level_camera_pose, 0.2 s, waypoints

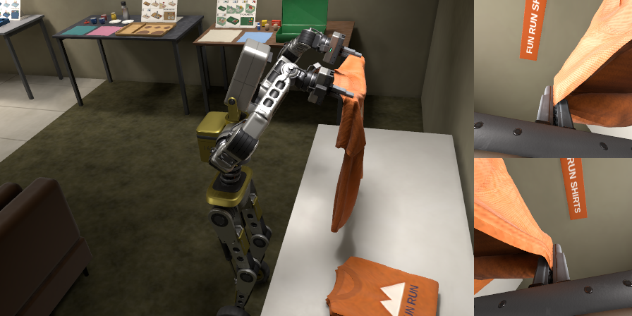R 311 639 1222, 90 32 -29, 30 -95 -10, 3. L 414 637 1545, 90 31 -30, -30 95 10, 3. Base. Camera 2133, -5 57 82, 100 9 0
R578660555590532471530405490003 L604659636590531470470595510003 B500500500

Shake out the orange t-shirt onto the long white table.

R578660555590532471530405490000 L604659636590531470470595510000
